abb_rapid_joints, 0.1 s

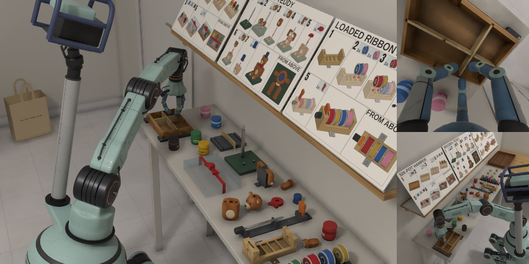R joints -43 41 43 -7 87 -40, 491 425 58, -5 3 -100, 12 99 2, 30, tips 0 -19 146, 19 10 147, -26 13 149. Torso joints 8. Base. Camera -404 -1370 1065, 43 76 -48, 87 -49 0
MoveAbsJ [-43.1,40.8,42.8,-6.5,87.2,-40.4], vmax, fine, tool0;
g_MoveTo 29.9;
Set_thumb [0.0,-19.0,146.4];
Set_index [18.6,10.3,147.0];
Set_middle [-25.6,12.6,148.5];
Set_torso [7.6];
Set_base [0.0,0.0,0.0];

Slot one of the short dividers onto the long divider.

MoveAbsJ [-42.4,29.3,62.6,-8.9,69.8,-33.9], vmax, fine, tool0;
g_MoveTo 24.5;
Set_thumb [0.0,-18.9,146.4];
Set_index [17.0,9.6,146.8];
Set_middle [-18.5,9.6,146.5];
Set_base [-0.1,0.0,0.0];
